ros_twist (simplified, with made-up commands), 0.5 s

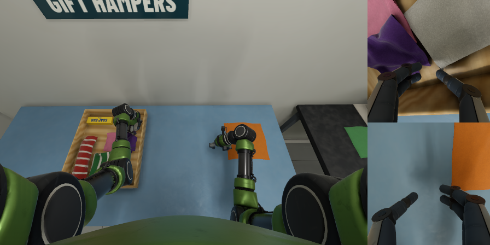R 416 -205 101, 9 -1 -100, 0 -100 1, 42, tips 0 -30 146, 12 29 146, -12 29 146. L 559 316 42, -21 12 -97, 84 -48 -24, 27, tips 0 23 145, 12 -21 147, -12 -21 146. Base. Head 0 60. Camera 100 0 950, 49 0 -87, 0 -100 0

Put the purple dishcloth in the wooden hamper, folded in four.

right_twist: {linear: {x: 0.000, y: 0.000, z: 0.000}, angular: {x: 0.00, y: 0.00, z: 0.00}}
right_gripper: {position: 0.042}
right_thumb: {thumb_x: 0.000, thumb_y: 0.000, thumb_z: 0.000}
right_index: {index_x: 0.000, index_y: 0.000, index_z: 0.000}
right_middle: {middle_x: 0.000, middle_y: 0.000, middle_z: 0.000}
left_twist: {linear: {x: -0.007, y: 0.000, z: 0.063}, angular: {x: -0.07, y: -0.08, z: -0.32}}
left_gripper: {position: 0.029}
left_thumb: {thumb_x: 0.000, thumb_y: 0.002, thumb_z: 0.000}
left_index: {index_x: 0.000, index_y: 0.000, index_z: 0.000}
left_middle: {middle_x: 0.000, middle_y: -0.002, middle_z: 0.000}
cmd_vel: {linear: {x: 0.000, y: 0.000}, angular: {z: 0.000}}
head: {pan: 0.00, tilt: 0.00}
